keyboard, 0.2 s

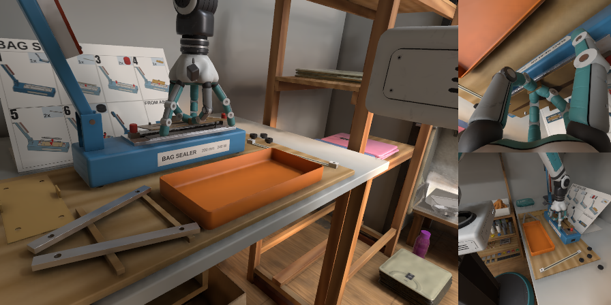R -73 155 626, 0 100 0, -66 0 75, 1, tips 0 -7 132, 90 -29 145, 5 7 133, -6 7 134, -90 -29 145. Base. Camera 264, 2 33 94, 100 -6 0

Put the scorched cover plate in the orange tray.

> r22 x1
